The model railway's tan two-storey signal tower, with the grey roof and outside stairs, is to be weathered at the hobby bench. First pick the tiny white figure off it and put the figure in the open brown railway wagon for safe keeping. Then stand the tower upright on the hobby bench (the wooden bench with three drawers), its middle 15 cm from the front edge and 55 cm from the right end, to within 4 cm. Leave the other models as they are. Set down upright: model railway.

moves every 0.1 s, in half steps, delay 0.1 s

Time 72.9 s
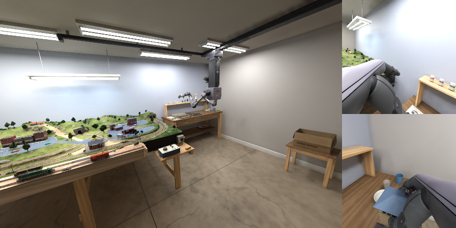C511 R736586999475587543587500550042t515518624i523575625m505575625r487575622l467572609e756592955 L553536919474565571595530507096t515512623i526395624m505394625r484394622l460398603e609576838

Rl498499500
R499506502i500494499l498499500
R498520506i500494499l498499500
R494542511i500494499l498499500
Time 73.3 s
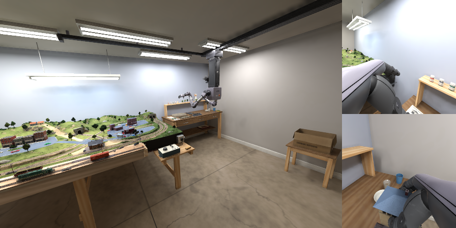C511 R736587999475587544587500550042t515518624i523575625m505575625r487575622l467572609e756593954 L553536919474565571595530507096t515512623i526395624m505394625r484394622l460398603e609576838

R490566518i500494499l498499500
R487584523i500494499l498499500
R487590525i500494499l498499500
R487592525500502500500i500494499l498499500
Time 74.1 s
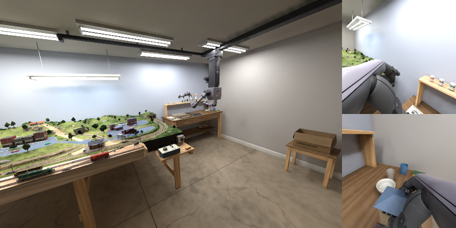C511 R731623999476587543587500549042t515518624i523575625m505575625r487575622l467572609e752594951 L553536919474565571595530507096t515512623i526395624m505394625r484394622l460398603e609576838

R493578512t501513498l498499500
R496572507l498499500
R499564504l498499500
R500554500l498499500
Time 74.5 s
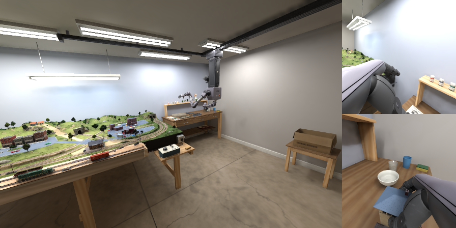C511 R729640999476587543587500549042t515518624i523575625m505575625r487575622l467572609e749593952 L553536919474565571595530507096t515512623i526395624m505394625r484394622l460398603e609576838

R500538500l498499500
R500518500l497499500
Ri500494499l497499500
Ri500494499l497499500
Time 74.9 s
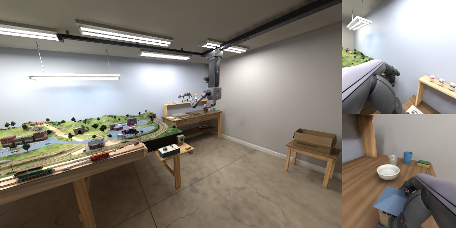C511 R729647999476587544587500549042t515518624i523575625m505575625r487575622l467572609e748593952 L553536919474565571595530507096t515512623i526395624m505394625r484394622l460398603e609576838

Ri500494499l497499500
R500500500l497499500
R500502500l497499500
R500506500l497499500
R500508500l497499500
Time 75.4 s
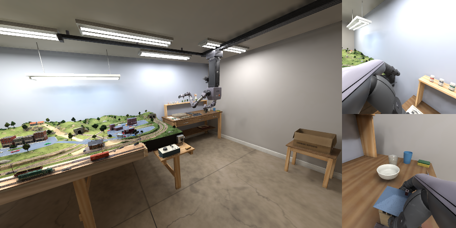C511 R729648999476587543587500549042t515518624i523575625m505575625r487575622l467572609e748593952 L553536919474565571595530507096t515512623i526395624m505394625r484394622l460398603e609576838

R500508500l497499500
R500508500l497499500
R500510500l497499500
R500510500l497499500
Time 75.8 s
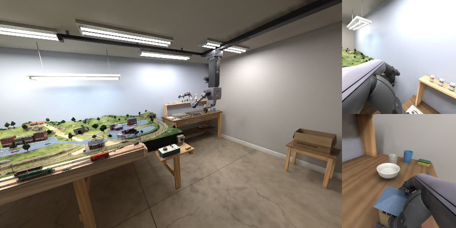C511 R729649999476587544587500549042t516518624i523575625m505575625r487575622l467572609e748592953 L553536919474565571595530507096t515512623i526395624m505394625r484394622l460398603e609576838

R500500500l497499500
Rl497499500
Rl497499500
Rl497499500
Rl497499500
Rl497499500
Rt501510499i500495500m500497500r500499500l498499500
Rt500503500i500498500m500499500l499500500
Rt500499500i500501500m500501500r500501500
Rl500501500
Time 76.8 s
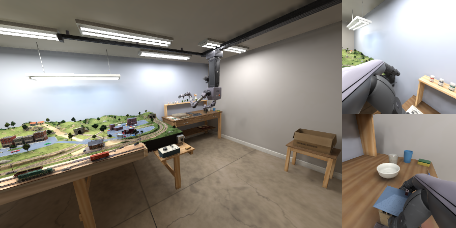C511 R729649999476587544587500549045t516516624i523576625m505576625r487576622l467572609e748592953 L553536919474565571595530507096t515512623i526395624m505394625r484394622l460398603e609576838

Rt500499500i500501500m500501500r500502500l500502500
Ri500501500m500501500
Rt500497500i500503500m500503500r500503500l499503500
Rt500493500i501506500m500507500r499507500l498508500
Rt500491500i501510500m500510500r499510500l497514500
Rt500489500i501511500m500511500r499511500l497514499
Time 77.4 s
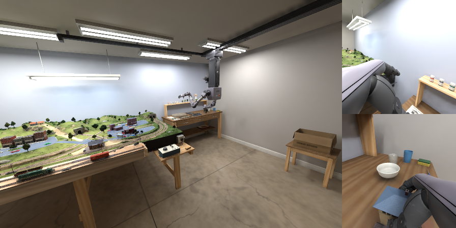C511 R729649999476587543587500549058t516510624i524583625m505583625r486584622l465582609e748592953 L553536919474565571595530507096t515512623i526395624m505394625r484394622l460398603e609576838

Rt500491500i501509500m500509500r499509500l498510499
hold
hold
hold
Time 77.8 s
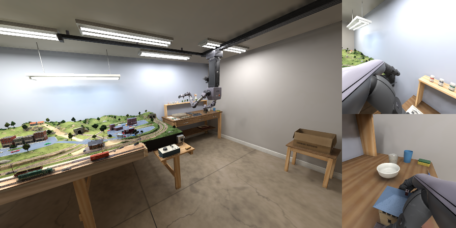C511 R729649999476587543587500549076t515501624i525592625m505592625r485592622l463592608e748592953 L553536919474565571595530507096t515512623i526395624m505394625r484394622l460398603e609576838

R501498498
R504486493
R507472485
R513456477
R519444471
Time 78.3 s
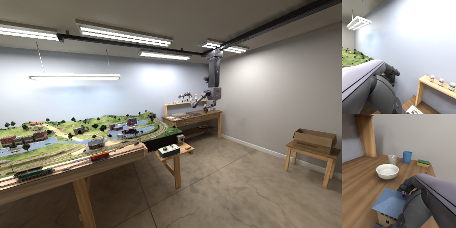C511 R730645999476587544587500549076t515501624i525592625m505592625r485592622l463592608e751595949 L553536919474565571595530507096t515512623i526395624m505394625r484394622l460398603e609576838

R519432467
R522426464
R526418462
R529416462
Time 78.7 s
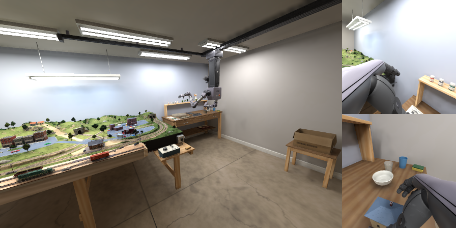C511 R735629999476587544587500549076t515501624i525592625m505592625r485592622l463592608e759599943 L553536919474565571595530507096t515512623i526395624m505394625r484394622l460398603e609576838

R525422463
R523432469
R515454479
R509474489
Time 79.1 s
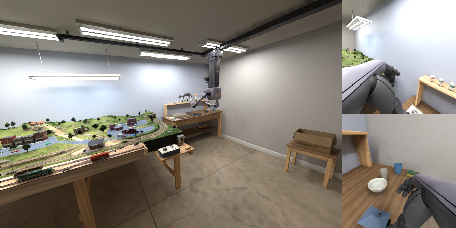C511 R740613999475587544587500549076t515501624i525592625m505592625r485592622l463592608e765599941 L553536919474565571595530507096t515512623i526395624m505394625r484394622l460398603e609576838

R504488495
hold
hold
hold
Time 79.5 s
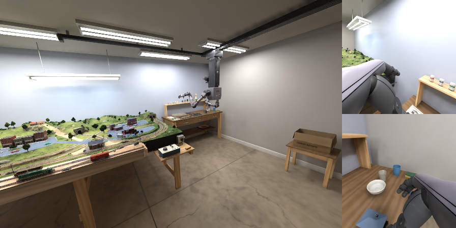C511 R741611999476587543587500549076t515501624i525592625m505592625r485592622l463592608e766599941 L553536919474565571595530507096t515512623i526395624m505394625r484394622l460398603e609576838

hold
hold
hold
hold
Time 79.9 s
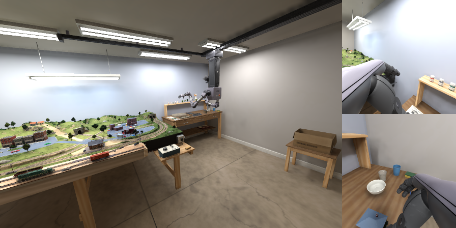C511 R741611999476587543587500549076t515501624i525592625m505592625r485592622l463592608e766599941 L553536919474565571595530507096t515512623i526395624m505394625r484394622l460398603e609576838

hold
hold
hold
hold
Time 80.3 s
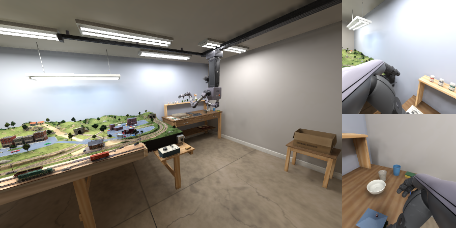C511 R741611999476587543587500549076t515501624i525592625m505592625r485592622l463592608e766599941 L553536919474565571595530507096t515512623i526395624m505394625r484394622l460398603e609576838

done
